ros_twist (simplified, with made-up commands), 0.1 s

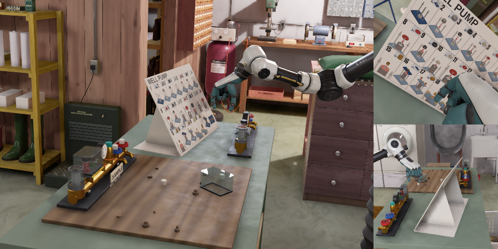R 470 -572 1047, 1 0 -100, 67 -75 0, 33, tips 15 14 124, 15 80 126, 7 43 74, -10 40 66, -21 39 60. Base. Camera 1295 980 1482, -39 -88 -28, -92 39 4

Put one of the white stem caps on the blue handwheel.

twist: {linear: {x: -0.004, y: 0.002, z: 0.003}, angular: {x: 0.00, y: 0.00, z: 0.00}}
gripper: {position: 0.033}
thumb: {thumb_x: 0.000, thumb_y: 0.000, thumb_z: 0.000}
index: {index_x: 0.000, index_y: 0.000, index_z: 0.000}
middle: {middle_x: 0.000, middle_y: 0.000, middle_z: 0.000}
ring: {ring_x: 0.000, ring_y: 0.000, ring_z: 0.000}
little: {little_x: 0.000, little_y: 0.000, little_z: 0.000}
cmd_vel: {linear: {x: -0.062, y: 0.079}, angular: {z: 0.59}}
